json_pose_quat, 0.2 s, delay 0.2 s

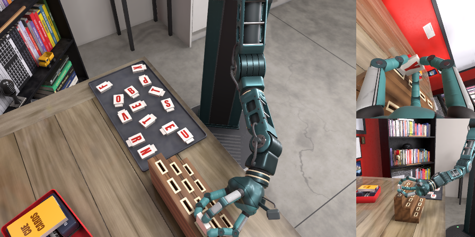R 716 -65 937, 64 -77 -2, -66 -57 50, 34, tips 0 -27 151, 16 9 149, -26 15 151. Base. Camera 920 -97 1587, -60 -9 -79, -13 99 -1
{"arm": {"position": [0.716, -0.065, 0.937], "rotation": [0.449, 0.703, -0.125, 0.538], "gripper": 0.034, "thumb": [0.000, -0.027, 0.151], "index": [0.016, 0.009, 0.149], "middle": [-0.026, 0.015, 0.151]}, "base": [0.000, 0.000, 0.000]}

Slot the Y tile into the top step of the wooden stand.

{"arm": {"position": [0.716, -0.065, 0.926], "rotation": [0.448, 0.703, -0.125, 0.537], "gripper": 0.019, "thumb": [-0.001, -0.001, 0.139], "index": [-0.001, 0.002, 0.140], "middle": [0.004, -0.008, 0.130]}}
